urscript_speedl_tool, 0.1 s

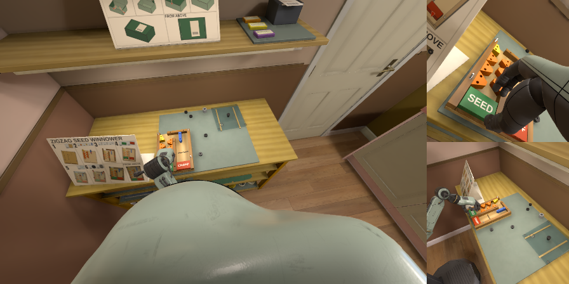R -258 741 336, 0 100 0, -15 0 99, 50, tips 20 21 149, 31 90 150, 8 91 150, -13 49 79. Base. Head -20 57. Camera 831, 0 84 55, 100 0 0

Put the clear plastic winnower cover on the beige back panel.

speedl(in_tool([-0.144, 0.133, -0.005, -0.01, 0.12, 0.48]), a=5)
rq_move(161)
set_thumb([0.001, 0.022, 0.000])
set_index([0.000, -0.014, 0.000])
set_middle([0.000, -0.014, 0.000])
set_ring([0.000, 0.000, 0.000])
set_base([0.000, 0.000, 0.00])
set_head([0.00, 0.00])
